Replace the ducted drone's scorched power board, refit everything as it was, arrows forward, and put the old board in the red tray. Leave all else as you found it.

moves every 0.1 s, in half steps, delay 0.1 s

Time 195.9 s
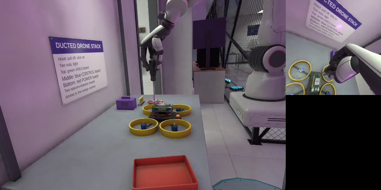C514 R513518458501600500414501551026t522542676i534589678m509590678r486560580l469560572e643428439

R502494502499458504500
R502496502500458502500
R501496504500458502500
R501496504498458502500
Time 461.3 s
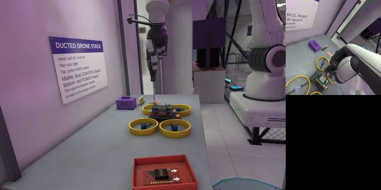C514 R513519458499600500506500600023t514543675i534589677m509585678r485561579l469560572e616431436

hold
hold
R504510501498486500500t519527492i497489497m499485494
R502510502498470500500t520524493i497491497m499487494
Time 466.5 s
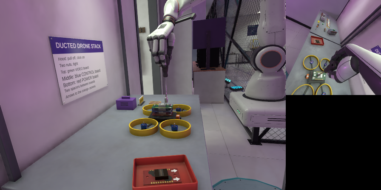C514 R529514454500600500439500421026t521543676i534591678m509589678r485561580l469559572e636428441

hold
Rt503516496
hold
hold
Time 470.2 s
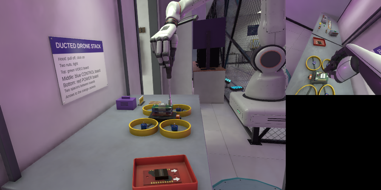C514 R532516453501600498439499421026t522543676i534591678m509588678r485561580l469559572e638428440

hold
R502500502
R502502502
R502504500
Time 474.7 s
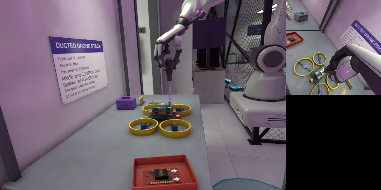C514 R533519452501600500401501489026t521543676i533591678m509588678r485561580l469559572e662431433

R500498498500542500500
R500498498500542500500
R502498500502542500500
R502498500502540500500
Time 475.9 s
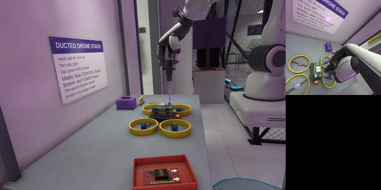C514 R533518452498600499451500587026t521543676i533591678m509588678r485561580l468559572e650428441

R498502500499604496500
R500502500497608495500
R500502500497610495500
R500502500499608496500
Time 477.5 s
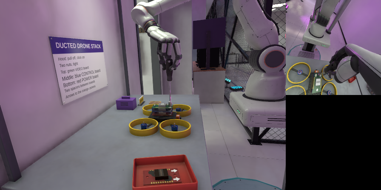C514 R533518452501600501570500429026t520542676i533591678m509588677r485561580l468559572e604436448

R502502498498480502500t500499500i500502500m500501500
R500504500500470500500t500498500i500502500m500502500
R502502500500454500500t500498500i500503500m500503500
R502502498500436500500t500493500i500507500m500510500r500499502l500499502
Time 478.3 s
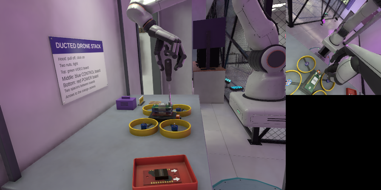C514 R533519453499600499600501503046t521533676i534601678m509600678r485560585l469557577e602436440

R502498498502396498500r500501505l501499506
R502498498502396498500r500500503l501499505
R504498499502396500500r500500503l501499503
R504496499502396502500r500499502
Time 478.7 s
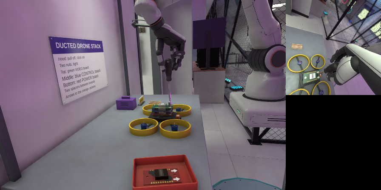C514 R532519452500600500568500573046t521533676i534600678m509601678r486558592l469556584e616431436

R504496499502396502500
R504496499502396500500
R504496501502396500500
R504496501500396502500
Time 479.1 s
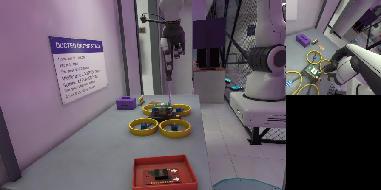C514 R532519452500600500506500600046t521533676i534600678m509601678r486558593l470556584e633428438

R504496501499394504500
R504496501499400504500
R504496503499422504500
R504496503499440504500
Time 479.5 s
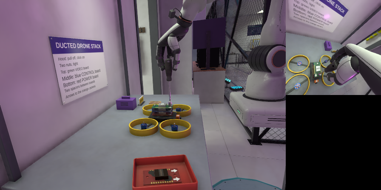C514 R533519452501600500429501571046t521533676i534600678m509601678r486558593l470556584e660430441

R502498502499446504500
R502498502499450504500
R502498502500454502500
R502496502500458502500
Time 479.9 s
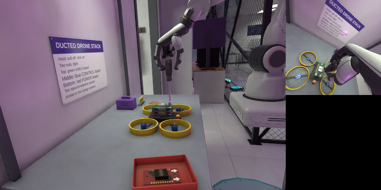C514 R533519452501600500407501537046t521533676i534600678m509601678r486558593l470556584e665431437

R502496502500460502500
R501498504500458502500
R499498504498458502500
R500498502498458502500
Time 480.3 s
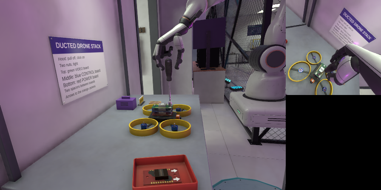C514 R533519452501600501400500506046t521533676i534600678m509601678r486558593l470556584e664431434

R500500502498458502500
R500500502498458502500
R500498502498458500500
R500498502500452500500
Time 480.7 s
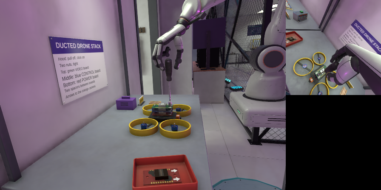C514 R533519452500600501403500474046t521533676i534600678m509601678r486558593l470556584e657429433

R500500502500444502500
R500500502498440500500
R500500502498436498500
R500502502498426498500
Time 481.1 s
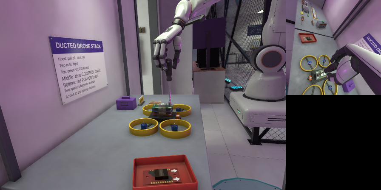C514 R533518452499600501423500436046t521533676i534600678m509601678r486558593l470556584e644428437

R502502502498418498500t500501500i500499500m500499500
R502502502498410498500t500505500i500496500m500496500
R500502502500402498500i500496500
R498502500500414498500i500496500m500496500
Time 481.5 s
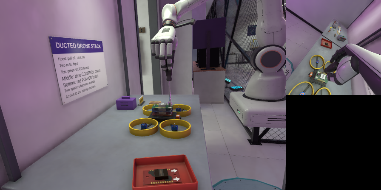C514 R533519452498600501477500403041t521535676i534598678m509598678r486558593l470556584e625429446

R500502500499436496500t500502500i500499500m500499500
R502500500499462496500t500499500
R502500500499480496500t500504500i500496500m500496500
R504500501501492496500
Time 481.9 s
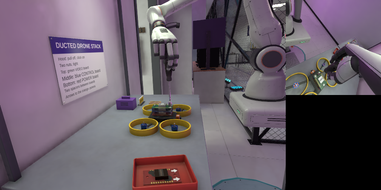C514 R533519452498600500519500402037t521537676i534596678m509596678r486558593l470556584e615432449

Rt500504500i500495500m500496500
R502498500t500504500i500495500m500496500
Rt500504500i500495500m500496500
R502498500500502500500t500499500i500498500m500496500
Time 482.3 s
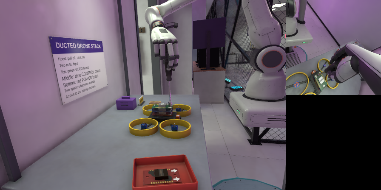C514 R533519452500600500521500402027t522542677i534590678m509591678r486558593l470556584e615432449

R502498500500518500500t500502499m500499499
R502496502500542500500t501510498i499496499m500497499r500500498l501500498
R504494503500568500500t501517496i499493498m499495498r500500496l501500496
R504494501500590502500t502518495i499492497m499493497r500500496
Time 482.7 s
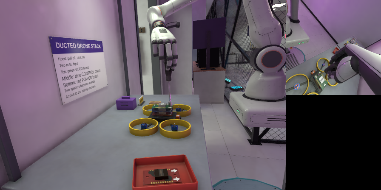C514 R533519453501600501500501400025t521543676i534589678m509590678r486558592l470556583e621430447

R504494501499596504500t502517495i498490497m499491497r500500496l501501496
R504494499499594504500m500491497r500500496l501501496
R504494499499586504500r500501496
R502494498499576504500r500501496l500501497
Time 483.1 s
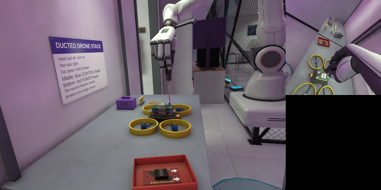C514 R533519452501600500436501423023t521544676i533588678m509589678r486557587l470557578e641428439

R502494500502568502500m500492497r500501496l500501497
R502496500502564502500
R502496498502558502500r500501496l500501497
R502496498502550502500
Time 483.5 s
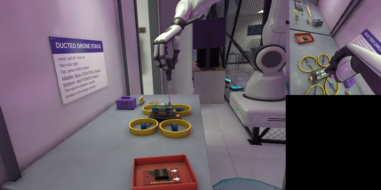C514 R533519452501600499407501464023t521544676i533588678m509589678r486558583l470558575e655429434

R502496500502544502500
R502496500502542502500r499502499l500501499
R502498498502542500500
R500498498502542500500
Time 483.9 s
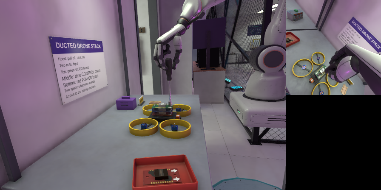C514 R533519452500600499400500498023t521544676i533588678m509589678r486560580l469559573e663431434

R500498500500540500500
R500498500500540500500
R500498500502540500500
R502498498502542500500
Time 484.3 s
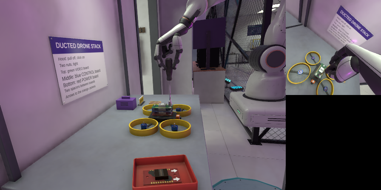C514 R533519452500600499404500528023t521544676i533588678m509589678r486560580l469560572e666431437

R502498498500546498500
R500498500500552498500
R498498500502556498500
R500500500502558498500
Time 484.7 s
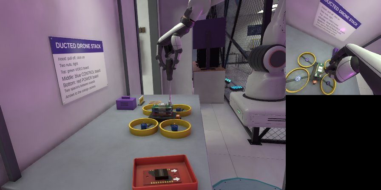C514 R533518452499600499421500561023t521544676i533588678m509589678r486560580l469560572e662430441

R500500500500572498500
R500502500499590496500
R498502500499602496500
R500502500499606496500
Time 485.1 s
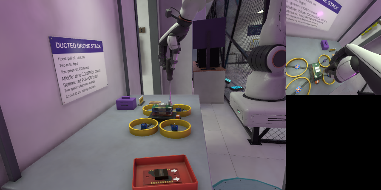C514 R533518452498600499469500595023t521544676i533588678m509589678r486560580l469560572e643428440

R500502498499608496500
R500504498499610496500
R500504500499608496500
R502502502497608495500
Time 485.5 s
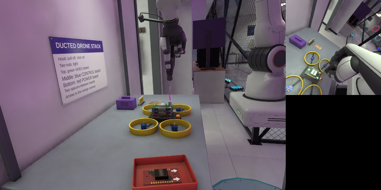C514 R532518452498600501548500588023t521544676i533588678m509589678r486560580l469560572e618430436

R502502502495610495500
R502502502495610497500
R502502500496608499500
R504500501496608499500
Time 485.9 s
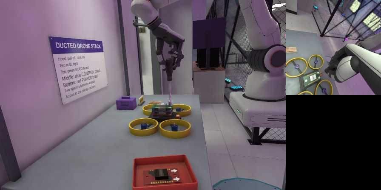C514 R532518453499600501597501524023t521544676i533588678m509589678r486560580l469560572e602436440

R504500503496604499500
R504500503496600499500
R502498500494588501500
R502498500496572501500
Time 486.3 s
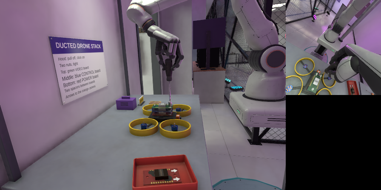C514 R533519453501600502587500450023t521544676i533588678m509589677r486560580l469560572e601437447

R504498501496546501500t501509498i499495499m500495499
R504498501495514503500t500501500i500499500m500499500
R502500500497490504500t500499500i500501500m500501500
R502500498500478502500t500499500i500502500m500502500
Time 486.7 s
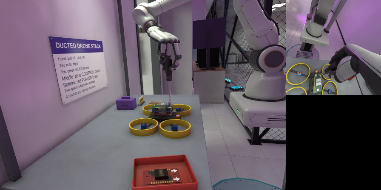C514 R533518453500600500571500430025t521543677i534589678m509590678r486560580l469560572e603436448

R502500498500466500500t500498500i500502500m500502500
R502500498500452500500t500498500i500503500m500503500
R500500498500434500500t500492500i500509500m500508500r500498503l500499502
R502500498502412500500t500491500i500509500m500509500r500499505l501497507
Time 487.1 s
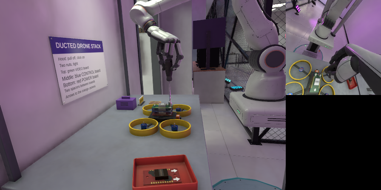C514 R533519453499600500589500454031t521540677i534592678m509593678r486560580l469559572e601437445

R502500498502400500500t500493500m500506500r500499505l501498505
R503498496502396500500r500498509l501498507
R502498498502396498500l501499506
R502498498504398499500r500499507
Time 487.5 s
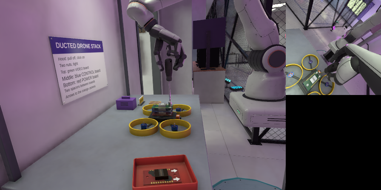C514 R532519452499600499596501527046t521533677i534600678m509600678r486557589l469556580e605435439

R502498500504396501500r500500503
R504496501502394502500r500500502l501500502
R504496499502396502500
R504496499502396502500
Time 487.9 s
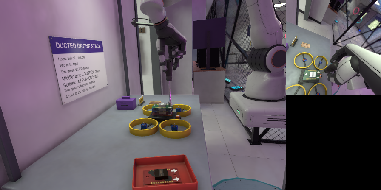C514 R532519453500600499549501587047t521532677i534600678m509600678r486557593l470556584e622429436

R502496500502396502500
R504494501502398502500
R504494501502396502500
R504496501499396504500
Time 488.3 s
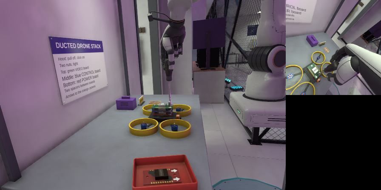C514 R533519452501600500473500596047t521532677i534600678m509600678r486557594l470556585e646428440

R502496500499406504500
R502496502499426504500
R502496502499442504500
R502496502499448504500
